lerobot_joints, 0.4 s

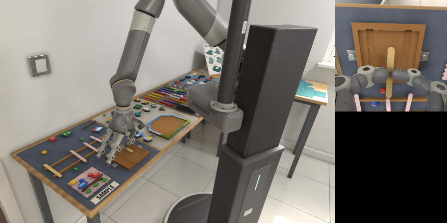R joints -59 41 14 120 -32 23 -28, 197 433 847, 0 3 -100, -46 89 3, 5, tips 0 -17 158, 30 116 164, 0 11 160, -30 115 165. Torso joints 826. Base. Camera -552 644 1414, 78 -43 -45, -46 -88 4
{"j1.pos": -59.4, "j2.pos": 41.3, "j3.pos": 14.2, "j4.pos": 120.4, "j5.pos": -32.1, "j6.pos": 22.7, "j7.pos": -28.0, "grip.pos": 3, "thumb_x.pos": 0.0, "thumb_y.pos": -16.7, "thumb_z.pos": 157.6, "index_x.pos": 30.3, "index_y.pos": 115.7, "index_z.pos": 164.3, "middle_x.pos": 0.0, "middle_y.pos": 11.5, "middle_z.pos": 159.9, "ring_x.pos": -30.3, "ring_y.pos": 115.2, "ring_z.pos": 165.0, "t1.pos": 826.3, "forward.pos": 0.0, "left.pos": 0.0, "turn_left.pos": 0.0}

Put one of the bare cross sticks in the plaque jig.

{"j1.pos": -60.9, "j2.pos": 42.1, "j3.pos": 10.3, "j4.pos": 126.3, "j5.pos": -33.5, "j6.pos": 15.5, "j7.pos": -25.2, "grip.pos": 1, "thumb_x.pos": 0.0, "thumb_y.pos": -15.5, "thumb_z.pos": 157.2, "index_x.pos": 30.3, "index_y.pos": 115.8, "index_z.pos": 163.9, "middle_x.pos": 0.0, "middle_y.pos": 10.4, "middle_z.pos": 159.5, "ring_x.pos": -30.3, "ring_y.pos": 119.6, "ring_z.pos": 161.2, "t1.pos": 826.4, "forward.pos": 0.0, "left.pos": 0.0, "turn_left.pos": 0.0}
